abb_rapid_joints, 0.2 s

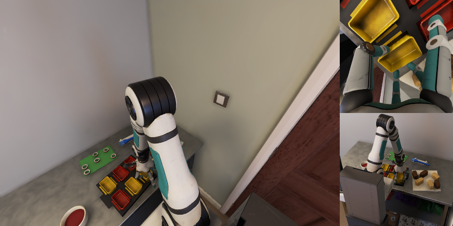R joints 12 21 139 -3 17 74, 406 -78 71, 5 -3 -100, 12 -99 3, 59, tips 0 -38 146, 98 -32 141, 21 30 147, -23 30 147, -98 -32 141. Torso joints 727. Base. Camera 2 125 866, 55 -56 -62, -71 -70 0
MoveAbsJ [12.3,21.1,138.8,-2.8,16.6,73.7], vmax, fine, tool0;
g_MoveTo 59.3;
Set_thumb [0.0,-38.2,146.4];
Set_index [97.7,-31.5,141.0];
Set_middle [21.4,30.3,146.8];
Set_ring [-22.7,30.2,146.5];
Set_little [-97.5,-31.6,141.0];
Set_torso [727.1];
Set_base [0.0,0.0,0.0];

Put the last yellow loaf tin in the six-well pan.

MoveAbsJ [12.4,21.5,138.8,-2.9,16.3,73.7], vmax, fine, tool0;
g_MoveTo 44.8;
Set_thumb [0.0,-34.4,145.3];
Set_index [97.7,-31.5,140.0];
Set_middle [19.4,27.3,145.8];
Set_ring [-20.7,28.2,145.5];
Set_little [-97.5,-31.6,141.1];
Set_base [0.0,0.1,0.0];
